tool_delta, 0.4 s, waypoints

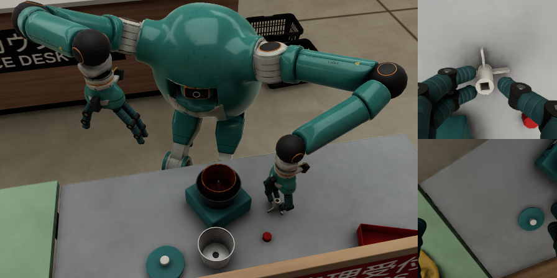R -230 666 632, 0 100 0, 96 0 -27, 126, tips 0 -75 146, 12 74 147, -12 74 147. L 202 943 605, 0 100 -1, 43 -1 -90, 22, tips 0 20 145, 12 -20 146, -12 -18 146. Base. Camera 1696, 0 74 67, 100 0 0

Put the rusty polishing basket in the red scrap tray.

R500500500 L499500478500500500521t500513500i500488500m500487500 B500500500
